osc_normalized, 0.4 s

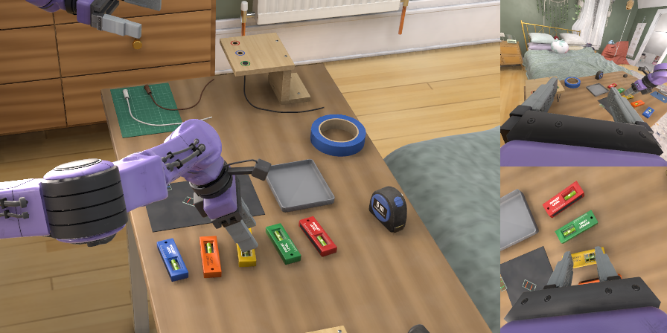R 591 -148 41, 44 -9 -89, -21 -98 -1, 42. L 497 280 241, 85 -52 -10, -53 -85 -5, 94. Camera 282 -1146 1038, 23 74 -63, 96 -27 4

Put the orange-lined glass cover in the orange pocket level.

[-0.057, 0.582, 0.002, 0.011, 0.018, -0.633, 0.10, 0.000, 0.000, 0.000, 0.000, 0.000, 0.000, -1.00]
